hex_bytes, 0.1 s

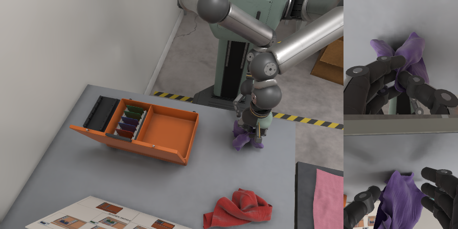R 248 840 542, -13 71 -69, 98 -2 -20, 55, tips 0 -37 145, 23 36 147, 0 36 147, -23 36 147. L 221 756 424, 3 99 11, -97 0 22, 0, tips 0 5 142, 23 -3 144, 0 -12 147, -23 -4 144. Base. Camera 896, -7 83 55, 100 9 0

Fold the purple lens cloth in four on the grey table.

8017F97FF8008008008E2800800800800800800800800800800800800800800800800800800FFF800800800800800800800800800800800800800800800
